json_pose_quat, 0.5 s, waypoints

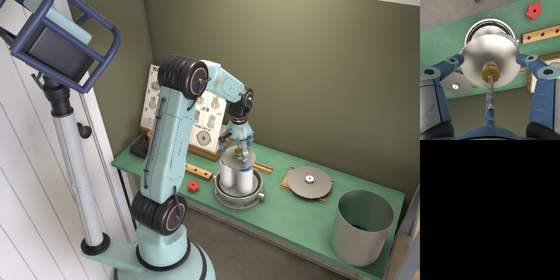R 413 -105 226, 0 0 -100, 82 58 0, 102, tips 0 -59 146, 51 30 146, -51 30 147. Base. Camera -605 -400 1203, 70 28 -65, 33 -94 -5
{"arm": {"position": [0.413, -0.105, 0.226], "rotation": [0.002, -0.459, -0.889, 0.001], "gripper": 0.102, "thumb": [0.000, -0.059, 0.146], "index": [0.051, 0.030, 0.146], "middle": [-0.051, 0.030, 0.147]}, "base": [0.000, 0.000, 0.000]}

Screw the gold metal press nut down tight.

{"arm": {"rotation": [0.002, -0.459, -0.888, 0.001], "gripper": 0.063, "thumb": [0.000, -0.045, 0.146], "index": [0.030, 0.018, 0.146], "middle": [-0.031, 0.018, 0.147]}, "base": [0.000, 0.000, -0.001]}
